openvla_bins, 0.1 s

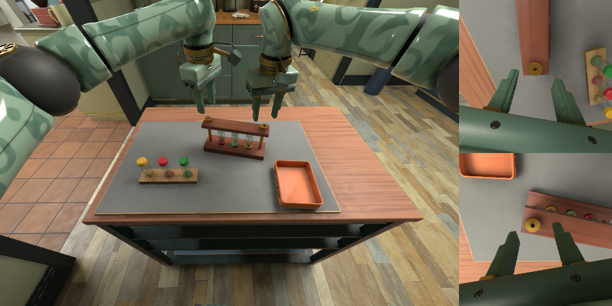R 100 -108 472, 0 67 74, -97 17 -15, 46. L -67 -142 492, 1 66 75, -47 66 -58, 45. Camera 1234, 0 -67 -74

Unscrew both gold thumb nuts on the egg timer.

128 129 129 128 146 148 106 128 130 130 128 148 150 105
